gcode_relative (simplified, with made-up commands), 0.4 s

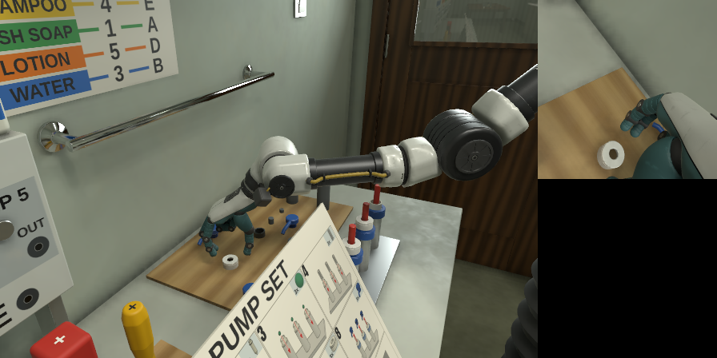R 647 -319 50, -1 1 -100, 98 -22 -1, 54, tips 15 12 124, 23 81 125, 7 82 125, -10 40 66, -21 39 59. Base. Camera 626 331 515, -9 -90 -43, -99 11 -3

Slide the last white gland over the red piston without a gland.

G91 G1 X1.2 Y-0.2 Z-3.0 A-0.1 B-0.2 C0.4 S54.3
